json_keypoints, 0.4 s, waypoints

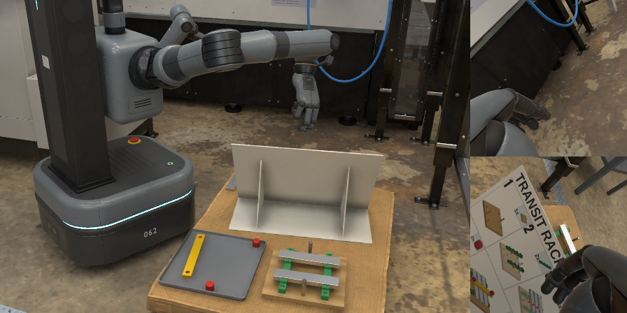R 376 -476 459, -3 35 -94, -43 -85 -30, 46, tips 17 16 124, 26 78 125, 6 78 125, -13 40 66. L 553 221 457, 0 0 -100, -100 0 0, 96, tips 17 13 122, 29 -106 123, 6 -107 125, -18 -107 121. Base. Camera -659 -1403 1000, 58 69 -43, 77 -64 1
{"right": {"points": [379.5, -517.9, 571.3, 389.8, -448.1, 468.8, 361.5, -503.9, 449.0], "thumb": [17.1, 15.7, 123.6], "index": [26.4, 77.9, 124.7], "middle": [5.6, 77.8, 124.8], "ring": [-13.1, 40.1, 66.3]}, "left": {"points": [553.0, 221.0, 577.1, 495.0, 221.1, 457.1, 611.0, 221.1, 457.1], "thumb": [16.9, 12.7, 122.0], "index": [29.1, -106.0, 123.5], "middle": [5.6, -106.9, 124.6], "ring": [-18.0, -107.0, 121.0]}, "base": [0.0, 0.0, 0.000]}

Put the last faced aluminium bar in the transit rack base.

{"right": {"points": [415.5, -398.2, 494.4, 413.7, -325.4, 393.6, 395.9, -384.7, 372.3], "thumb": [17.2, 15.5, 123.6], "index": [26.0, 78.1, 124.7], "ring": [-13.3, 40.2, 65.7]}, "left": {"points": [553.1, 221.1, 576.9, 495.1, 221.1, 456.9, 611.1, 221.1, 456.9]}}
